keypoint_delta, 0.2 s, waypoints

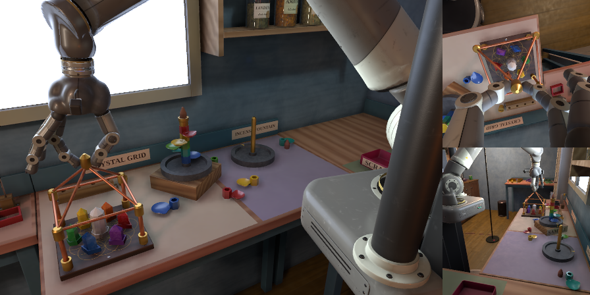R -292 303 616, -10 99 -3, -96 -10 -25, 18, tips 0 -22 175, 30 95 176, 0 19 178, -30 94 176. Camera 519, 0 42 91, 100 1 0

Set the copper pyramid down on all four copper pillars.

R501502499504500504495500502t500497500i500500500m500503500r500500500
